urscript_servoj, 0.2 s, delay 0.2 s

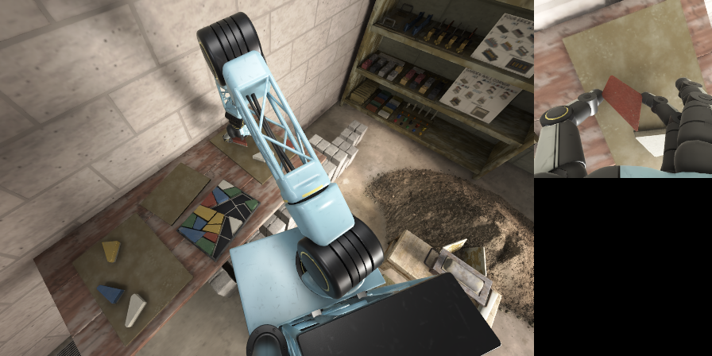R joints -14 58 -11 98 58 6 38, 835 71 103, 37 0 -93, 8 -100 4, 61, tips 0 -45 176, 30 95 176, 0 40 178, -30 95 176. Torso joints 747. Base. Camera 5 182 1023, 49 -16 -85, -32 -95 0
servoj([-0.2494, 1.0134, -0.1920, 1.7048, 1.0133, 0.1107, 0.6686])
rq_move(152)
set_thumb([0.000, -0.045, 0.176])
set_index([0.030, 0.095, 0.176])
set_middle([0.000, 0.040, 0.178])
set_ring([-0.030, 0.095, 0.176])
set_torso([0.747])
set_base([0.000, 0.000, 0.0000])

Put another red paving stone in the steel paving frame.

servoj([-0.0023, 0.9371, 0.1570, 1.9274, 0.8590, -0.1308, 0.5297])
rq_move(177)
set_thumb([0.000, -0.028, 0.173])
set_middle([0.000, 0.015, 0.172])
set_ring([-0.030, 0.096, 0.176])
set_base([0.000, 0.000, 0.0003])
